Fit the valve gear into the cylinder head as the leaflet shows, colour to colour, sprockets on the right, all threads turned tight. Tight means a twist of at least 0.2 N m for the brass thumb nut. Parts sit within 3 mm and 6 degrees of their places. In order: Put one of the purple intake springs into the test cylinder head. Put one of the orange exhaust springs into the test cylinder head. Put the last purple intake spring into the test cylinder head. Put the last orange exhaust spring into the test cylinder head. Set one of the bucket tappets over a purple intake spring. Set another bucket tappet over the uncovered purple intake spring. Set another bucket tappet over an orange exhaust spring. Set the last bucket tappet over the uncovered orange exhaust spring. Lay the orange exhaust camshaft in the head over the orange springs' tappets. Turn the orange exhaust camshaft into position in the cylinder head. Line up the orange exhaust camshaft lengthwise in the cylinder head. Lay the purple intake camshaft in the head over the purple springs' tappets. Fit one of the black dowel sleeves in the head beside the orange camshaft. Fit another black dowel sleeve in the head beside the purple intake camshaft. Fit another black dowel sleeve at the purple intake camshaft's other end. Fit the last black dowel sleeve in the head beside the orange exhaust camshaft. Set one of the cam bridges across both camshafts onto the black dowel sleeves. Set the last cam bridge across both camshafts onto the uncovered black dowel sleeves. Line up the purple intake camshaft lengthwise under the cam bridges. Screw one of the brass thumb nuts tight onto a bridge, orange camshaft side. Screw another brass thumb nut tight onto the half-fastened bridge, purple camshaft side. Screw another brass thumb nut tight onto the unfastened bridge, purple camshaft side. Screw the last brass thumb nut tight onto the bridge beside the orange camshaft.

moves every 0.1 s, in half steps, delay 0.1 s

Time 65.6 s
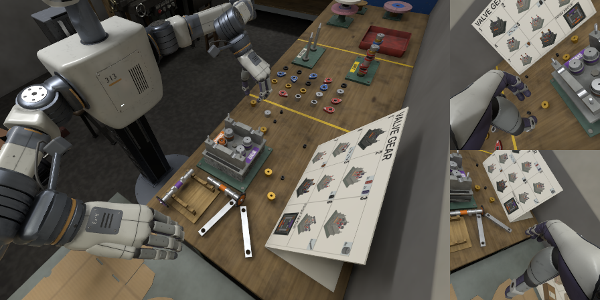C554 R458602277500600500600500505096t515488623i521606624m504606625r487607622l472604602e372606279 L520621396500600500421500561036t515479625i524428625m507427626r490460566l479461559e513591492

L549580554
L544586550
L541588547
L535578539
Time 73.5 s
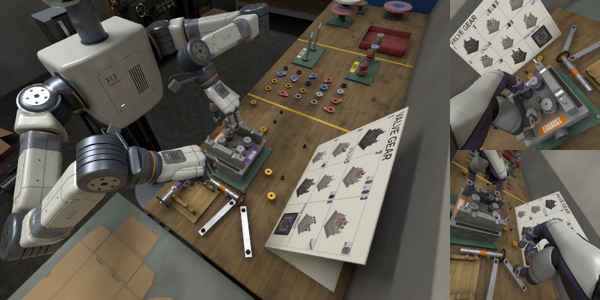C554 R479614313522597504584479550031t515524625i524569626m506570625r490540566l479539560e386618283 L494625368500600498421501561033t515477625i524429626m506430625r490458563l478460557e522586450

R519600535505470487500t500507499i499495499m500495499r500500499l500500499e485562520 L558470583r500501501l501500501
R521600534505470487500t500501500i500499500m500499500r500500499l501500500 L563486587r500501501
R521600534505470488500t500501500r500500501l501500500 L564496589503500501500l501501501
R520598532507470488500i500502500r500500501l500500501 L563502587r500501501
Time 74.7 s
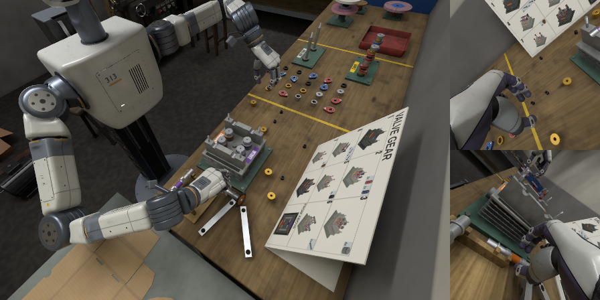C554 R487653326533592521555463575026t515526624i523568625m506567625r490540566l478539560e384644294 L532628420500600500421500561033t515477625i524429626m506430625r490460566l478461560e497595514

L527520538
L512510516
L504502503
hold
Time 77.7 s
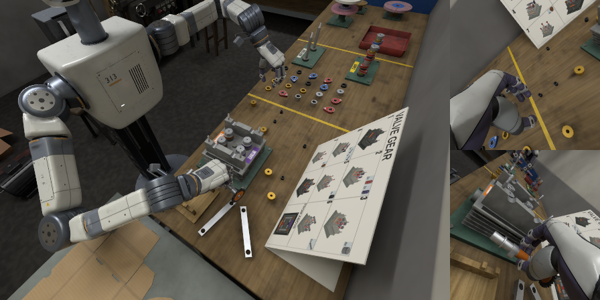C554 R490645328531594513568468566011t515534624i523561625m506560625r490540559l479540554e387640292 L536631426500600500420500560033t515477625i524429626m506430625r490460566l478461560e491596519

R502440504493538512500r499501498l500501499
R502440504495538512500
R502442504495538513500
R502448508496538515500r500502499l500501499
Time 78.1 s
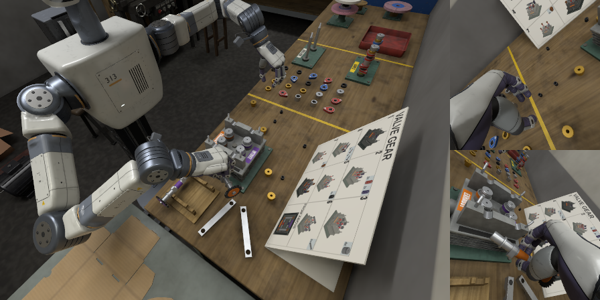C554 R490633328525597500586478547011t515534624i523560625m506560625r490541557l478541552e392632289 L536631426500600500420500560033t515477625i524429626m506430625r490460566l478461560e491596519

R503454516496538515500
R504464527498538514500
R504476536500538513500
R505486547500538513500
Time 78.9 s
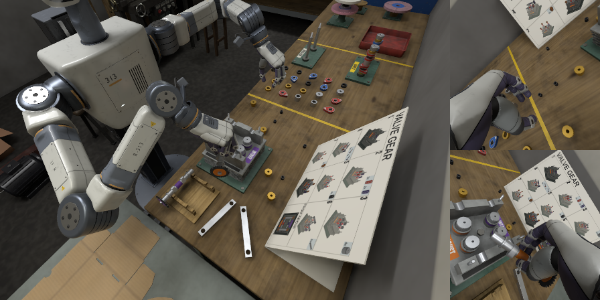C554 R491623341501600492600498495011t515534624i523560625m506560625r490543556l478542551e416618296 L536631426500600500420500560033t515477625i524429626m506430625r490460566l478461560e491596519

R505500556504538513500e550434525
R504502554504538513500e546432526
R506506553506538513500e544438532
R506508553508538512500e542442535
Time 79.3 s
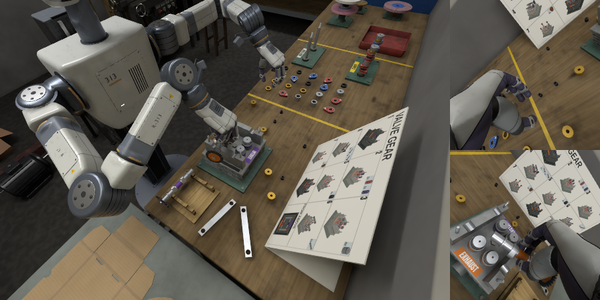C554 R491623351491599495596507472011t515534624i523560625m506560625r490543556l478542551e426606301 L536631426500600500420500560033t515477625i524429626m506430625r490460566l478461560e491595519

R505510551508536512500e535444532
R502514541507530510500e527456529
R502518528505522506500e515468517 Le498500501
R500514513e506482508
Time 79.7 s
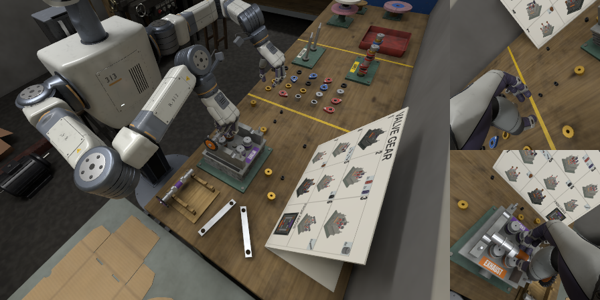C554 R492626363482598505583518447011t515534624i523560625m506560625r490543556l478542551e433596308 L536631426500600500420500560033t515477625i524429626m506430625r490460566l478461560e491595519

Re501492502
Rt502527488
hold
hold
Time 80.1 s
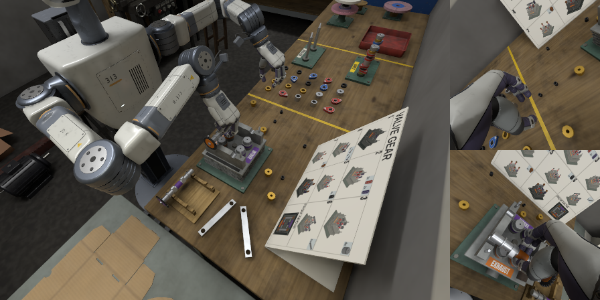C554 R492628364481598507580519444011t514534624i523560625m506560625r490543556l478542551e434593309 L536631426500600500420500560033t515477625i524429626m506430625r490460566l478461560e491596519

R501498502502498499500e496494495
R504500503504496498500e496490495
R502500504504494498500e496488495
R501502502e496486495
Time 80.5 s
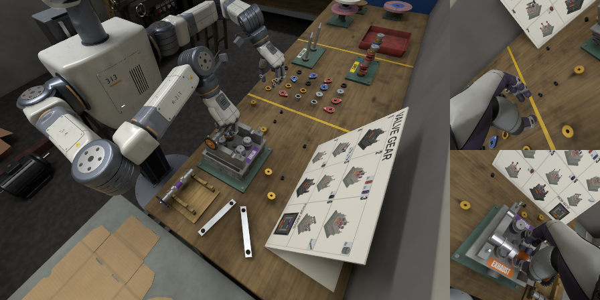C554 R493628365482598508581520445011t514534624i523560625m506560625r490543556l478542551e434593308 L536631426500600500420500560033t515477625i524429626m506430625r490460566l478461560e491596519

R499510503e496488497
R501514502e496488497
R500518500e496490497
R499518498e496492497
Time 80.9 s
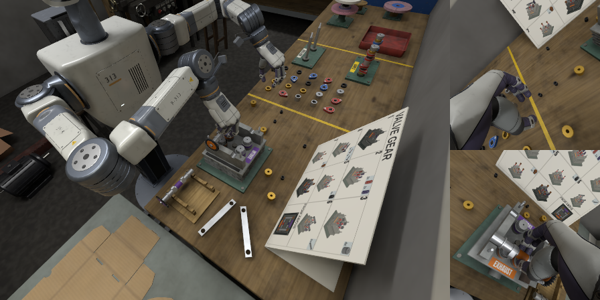C554 R493630365482598508582520447011t514534624i523560625m506560625r490543556l478542551e433590307 L536631426500600500420500560033t515477625i524429626m506430625r490460566l478461560e491595519

R498512501e496492497
R500504500
L500500500
R500500500
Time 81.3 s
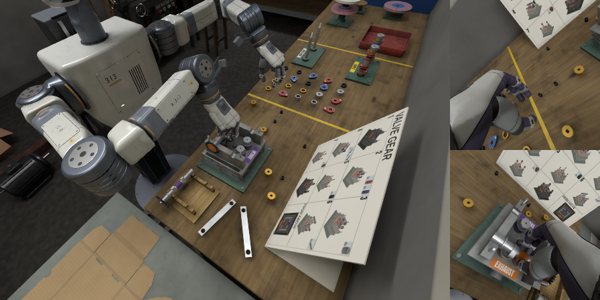C554 R493633365482598508582520447011t514535624i523560625m506560625r490543556l478542551e432589307 L536631426500600500420500560033t515477625i524429626m506430625r490460566l478461560e491596519

hold
R498500501t501514495i499492497m500493497
Rt500499500i500499500m500499500
Rt500498500i500502500m500502500
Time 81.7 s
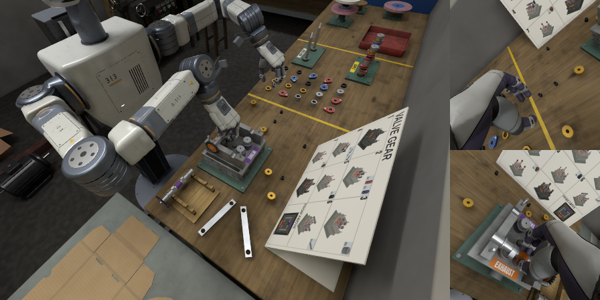C554 R493633365482598508582520447011t514534624i523560625m506560625r490543556l478542551e432589307 L536631426500600500420500560033t515477625i524429626m506430625r490460566l478461560e491596519

Rt500496500i500504500m500504500
Rt500497500i500504500m500505500
Rt500497500i500503500
Ri500501500
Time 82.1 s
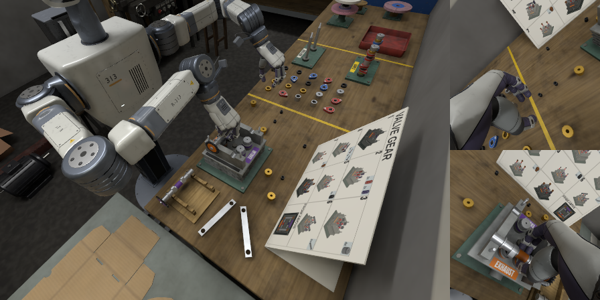C554 R493633365482598508582520447019t514530624i523564625m506564625r490543556l478542551e432589307 L536631426500600500420500560033t515477625i524429626m506430625r490460566l478461560e491596519

Ri500499500m500502501
R500500500498500496500m500502501
R500500500494500487500m499503501
R498500501488500479500
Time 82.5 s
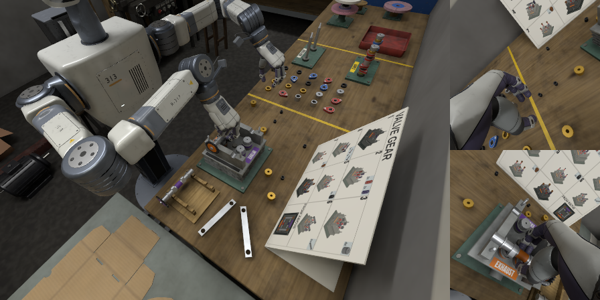C554 R493633365483598508582519447021t514529624i523565625m506565625r490543556l478542551e432589307 L536631426500600500420500560033t515477625i524429626m506430625r490460566l478461560e491596519

R495500503485500474500t501499500i500501500m500501500r500498504l501498502
R493500504483500470500m501499499r500499503l501497503
R495500503483502470500r500498507l500499504
R495500503482502471500t501499501i500501500m501499500r500500504l500499503
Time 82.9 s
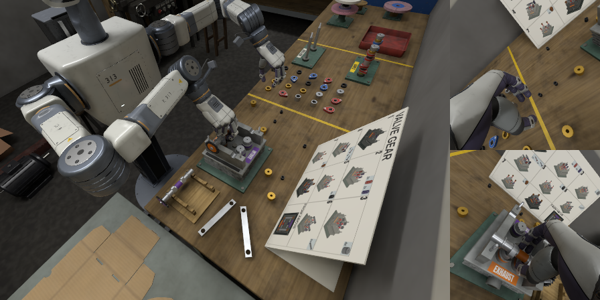C554 R492633365503600496584496446023t514528624i523565625m506567625r490542559l479539553e431588306 L536631426500600500420500560033t515477625i524429626m506430625r490460566l478461560e491596519

R495502504480502472500r500499503
R495502504482500471500r500500502l500500502e509484514
R495502503482500471500r500500502l501500502
R495502503482502471500r500500502
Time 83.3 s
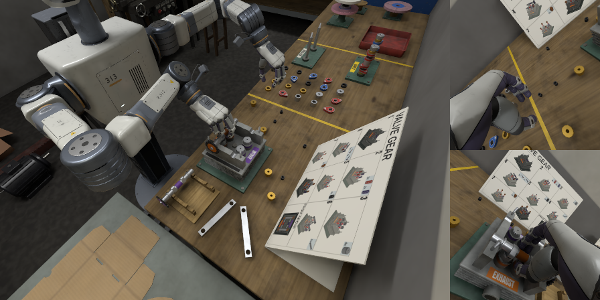C554 R492633365523596483580472447024t515527625i523566625m507566625r490541563l478539557e433585308 L536631426500600500420500560033t515477625i524429626m506430625r490460566l478461560e491596519

R495502503482502471500r500500502l501500502
R497504504482502471500
R496504502482500471500r500499501
R496502502482500473500l500500501
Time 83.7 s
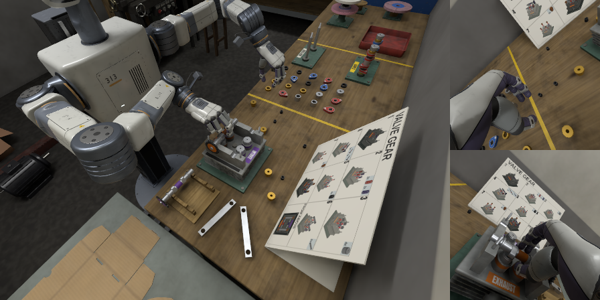C554 R492633365542586471571449451024t515527625i523566625m507566625r490541566l479539559e436585312 L536631426500600500420500560033t515477625i524429626m506430625r490460566l478461560e491596519

R496502502485500478500
R496502502491502486500e513496518
R498502501496502493500
hold
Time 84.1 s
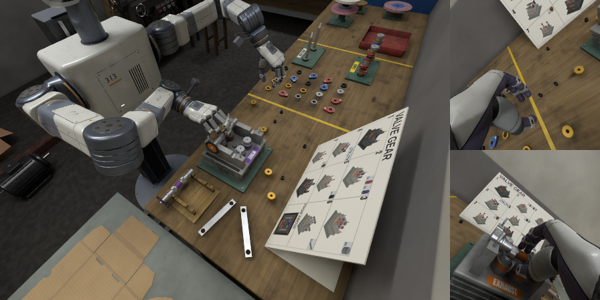C554 R492633365552577464563436456024t515527625i523566625m507566625r490540566l479539559e439585317 L536631426500600500420500560033t515477625i524429626m506430625r490460566l478461560e491596519

hold
Rt500506500i500496500m500495500
hold
Rt500506500i500496500m500495500
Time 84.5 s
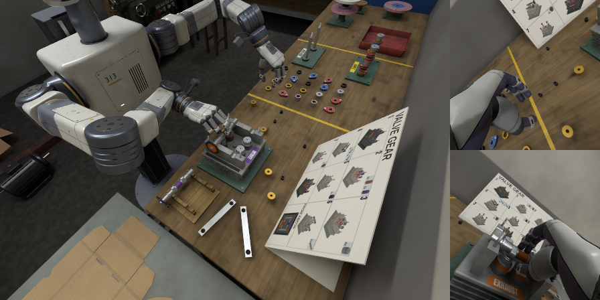C554 R492633366553576463563435456019t515530625i523564625m507564625r490540566l479539559e440585317 L536631426500600500420500560033t515477625i524429626m506430625r490460566l478461560e491595519

Rt500506500i500496500m500499500
Rt500501499i500495500
Rt500504499i500499500m499497499
Rt501509497i499497499m499494498r500501498l500500499
Rt501515495i499495497m499492496r500500497l501500497
R500500500503500505500t501516495i499494498m500492497r500500497
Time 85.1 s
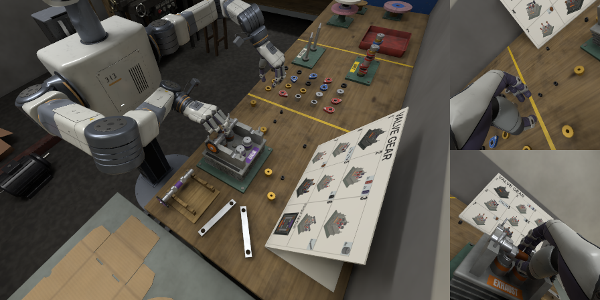C554 R492633366553576463563435456013t515533625i523561626m506562626r490540565l479539559e440584317 L536631426500600500420500560033t515477625i524429626m506430625r490460566l478461560e491595519

R502498499508500512500i499494498m500492497r500500497l501501497
R504496498513500518500i499493498r500500497l501500497
R504496498516500523500r500500497
R503496496517500525500r500500497l500500498
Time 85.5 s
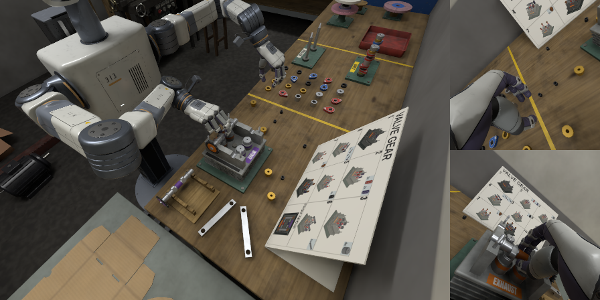C554 R492633366547582467567443453012t515534624i523561625m507561625r490540562l479540555e438585315 L536631426500600500420500560033t515477625i524429626m506430625r490460566l478461560e491595519

R503498496517498525500e481500476
R503498496519500524500r500501497l500501498
R504498498519500524500
R505498497517500525500
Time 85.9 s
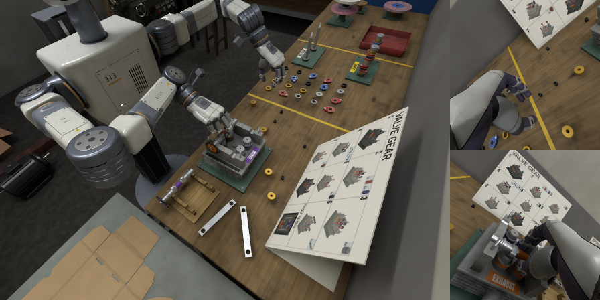C554 R492633365530593480576464447012t515534624i523561625m507561626r491540558l479540553e435585310 L536631426500600500420500560033t515477625i524429626m506430625r490460566l478461560e491595519

R505498497517500525500r499501499l500501499e489502487
R504498498516500523500
R504500498518500523500
R505500496519500524500r500501499l500501499
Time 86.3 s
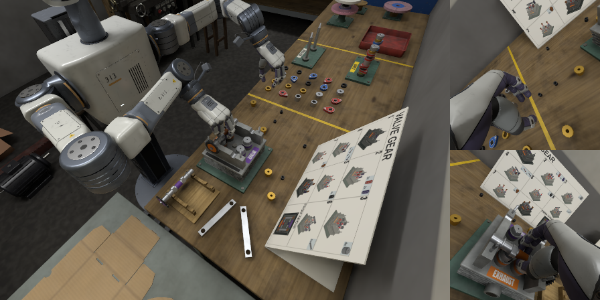C554 R492633365513599491581484444012t515534624i523561625m507561626r490541557l479541551e432586307 L536631426500600500420500560033t515477625i524429626m506430625r490460566l478461560e491595519

R505500496517500525500
R505500496517500525500
R505500497517500525500
R505500497517500525500e499504498
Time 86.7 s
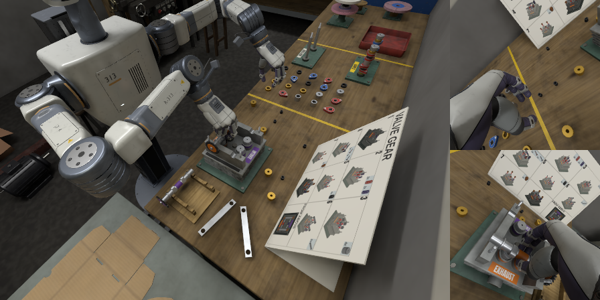C554 R493633365497600502582504443012t515534624i523561625m507561626r490542556l478542551e431588306 L536631426500600500420500560033t515477625i524429626m506430625r490460566l478461560e491595519

R504502498516500523500
R504502498516500523500
R504502498515500522500
R502502499511500514500t501507498i500497499m500496499
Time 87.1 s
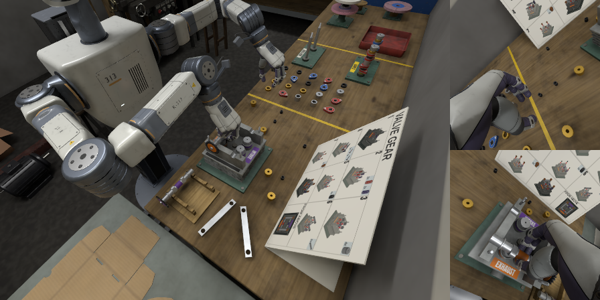C554 R493633365478596515579527445012t515534624i523561625m507561625r490542556l478542551e432590306 L536631426500600500420500560033t515477625i524429626m506430625r490460566l478461560e491595519

Rt500501500i500501500m500500501
Rt500498500i500502500m500502500
Rt500496500i500504500m500505500
Rt500494499i500506500m500506500r500499502l500499501
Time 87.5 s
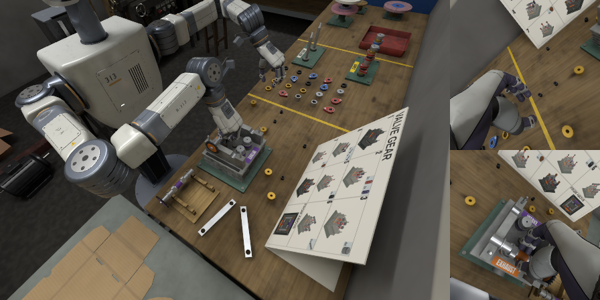C554 R493633365473595518578532446015t515532625i524563625m507562625r490542556l478542551e432591307 L536631426500600500420500560033t515477625i524429626m506430625r490460566l478461560e491595519

Rm500506501r500498506l501497503
Rt500498500i500501500m500506501r500500505l500499504
R501502497m500506502r500499503l500499503
R501502497498500496500m500506502r500500502l500499505
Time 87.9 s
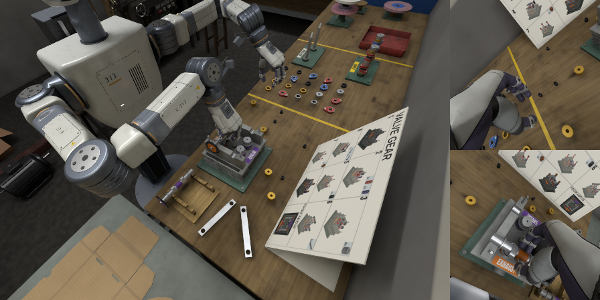C554 R493633365473595518578532446024t515527624i524567625m506565624r490541561l478540554e432591307 L536631426500600500420500560033t515477625i524429626m506430625r490460566l478461560e491595519

R499502498492500488500r500500502
R496502502486500480500m500506502r500500502l501500504
R495502503483500475500m500506503r500500502
R495500503482500471500m500503502r500500502
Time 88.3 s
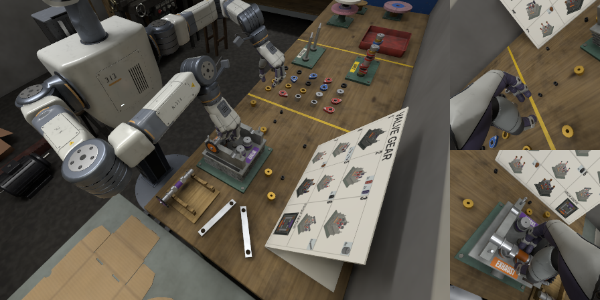C554 R493633365482598512580521445025t515527625i524566625m506569625r490541563l479539559e432590306 L536631426500600500420500560033t515477625i524429626m506430625r490460566l478461560e491595519

R495500503479500470500m500497500r500500502
R495500504479500470500m500496499e504482507
R495500504480500472500
R495500504482500471500
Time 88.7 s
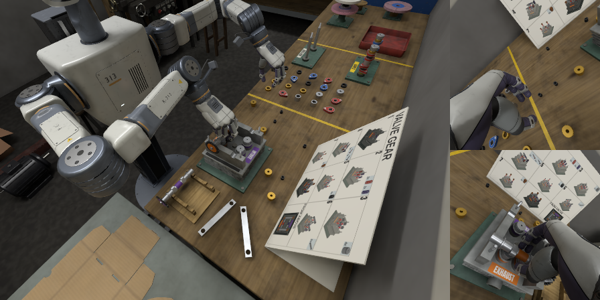C554 R492633365503600498582496443024t515527625i524566625m506568626r490540565l479539560e431588306 L536631426500600500420500560033t515477625i524429626m506430625r490460566l478461560e491595519

R495502503480500472500
R495502503480500472500
R495502504480500472500
R495502504482500471500e514490520
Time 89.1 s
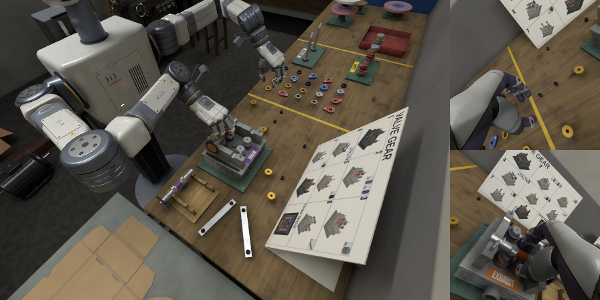C554 R492633365523596484579472446024t515527625i524566625m506567626r490540566l479539560e433586308 L536631426500600500420500560033t515477625i524429626m506430625r490460566l478461560e491595519

R495502503482500471500
R495502503480500472500
R495504504480500472500
R497504504482500473500e520496532
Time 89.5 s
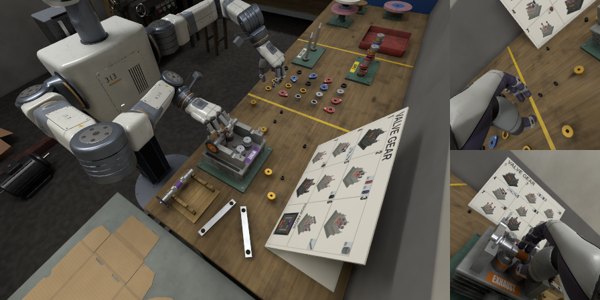C554 R492633365542586471571449451024t515527625i524566625m506567626r490540566l479539560e436584312 L536631426500600500420500560033t515477625i524429626m506430625r490460566l478461560e491595519

R496504502485500478500
R498502501489500486500
hold
R500500500499502498500
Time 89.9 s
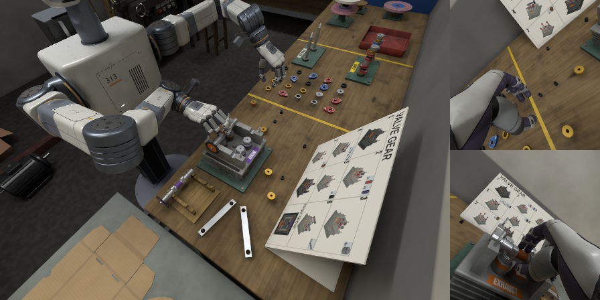C554 R492634366553576463563435457024t515527625i524566625m506567626r490540566l479539560e439584317 L536631426500600500420500560033t515477625i524429626m506430625r490460566l478461560e491596519

hold
hold
hold
Rt500505500i500496501m500494500
hold
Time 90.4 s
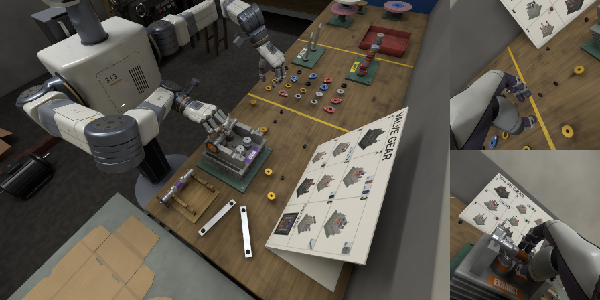C554 R492633366553576463563435456024t515528625i524566625m506567626r490540566l479539560e440584318 L536631426500600500420500560033t515477625i524429626m506430625r490460566l478461560e491596519

Rt500505500i500495500m500494500
Rt500505500i500493499m500499499
Rt500505500i500497499
Rt501503499i500497499m500496499
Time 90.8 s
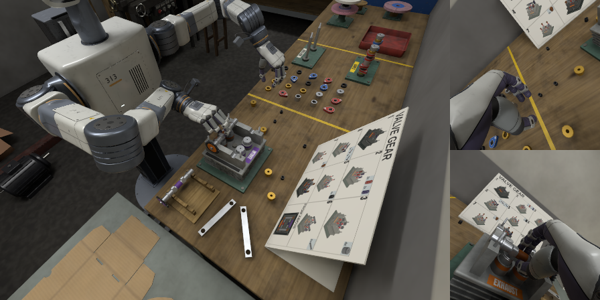C554 R492633366553576463563435456014t515533625i524561626m506563626r490540566l479539560e440584318 L536631426500600500420500560033t515477625i524429626m506430625r490460566l478461560e491596519

Rt501509497i499494498m500492498r500500498l500500498
Rt502515494i498490497m499490496r500500497
R500500500503500505500t502517494m499490496l501500497
R502498499508500512500r500500497
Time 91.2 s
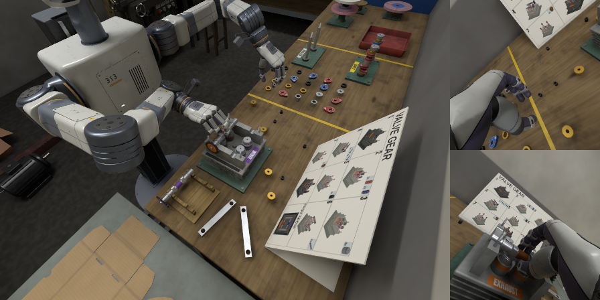C554 R492634366553576463563436456012t515534624i524561626m506561626r490540563l479539558e440584318 L536631426500600500420500560033t515477625i524429626m506430625r490460566l478461560e491596519

R502498499512500516500r500500497l501500498
R502498499515500522500t501511497i499493498m500493498l500500498
R504498498516500523500r500500497l500500498e483496475
R503498496518500523500m500493497l500500498
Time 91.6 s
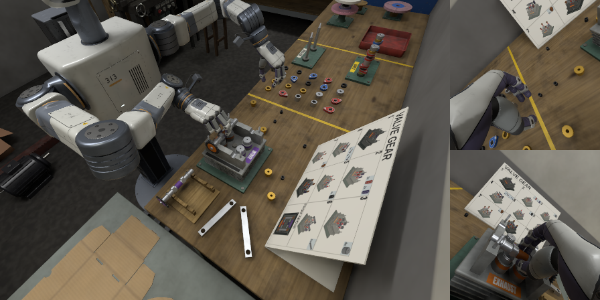C554 R492633365542586470570448451012t515534624i524561626m506561626r490540560l479539555e437584314 L536631426500600500420500560033t515477625i524429626m506430625r490460566l478461560e491596519

R503498496518500523500t501512496r500501497l500501498
R504498498516500523500t501511496l500501498
R504500498517498525500t502513496l500501498
R504500498516500523500t501511496r499501499
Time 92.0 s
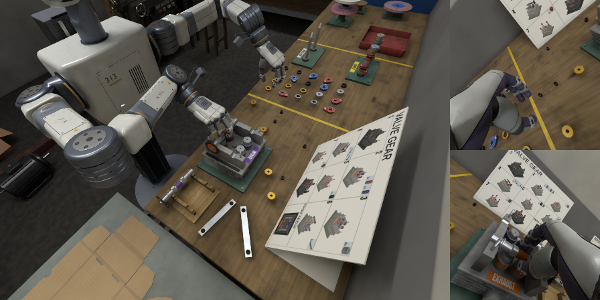C554 R492633365529593480577464447012t515534624i524561626m507561626r491541557l479540553e434585310 L536631426500600500420500560033t515477625i524429626m506430625r490460566l478461560e491596519

R503500496516500523500l500501499
R504500498516500523500t501512496i499492497r499501499e491500491
R504500498516500523500r500501499
R504500498516500523500t502513496m499492497
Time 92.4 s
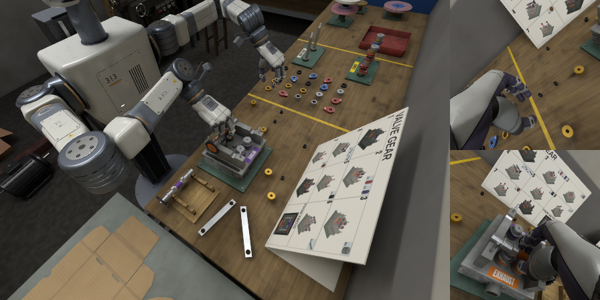C554 R492633365511599492582487444012t515534624i524561626m507561626r490542556l478541551e432586307 L536631426500600500420500560033t515477625i524429626m506430625r490460566l478461560e491596519

R503500496518500523500t502515495i498491497m499491496
R503500496518500523500t502513496i498492498m499492497r500501500
R504500498516500523500t502515495i498491497
R504502498516500523500t502516495m500491496
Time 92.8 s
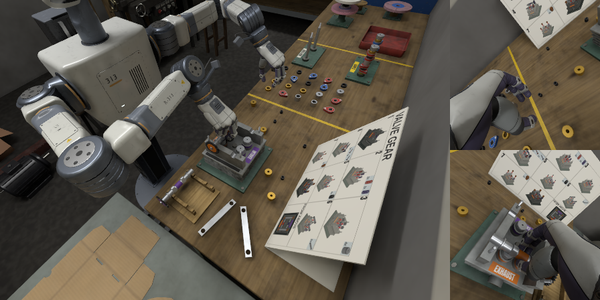C554 R493633365494600505582508443012t515534624i523561626m506561625r490543556l478542551e431588306 L536631426500600500420500560033t515477625i524429626m506430625r490460566l478461560e491596519

R504502498515500522500t502513496i499492497m500493497
R503502496514500520500t502515495i499492497m500492497
R502502499510500515500t502517494i499492497
hold
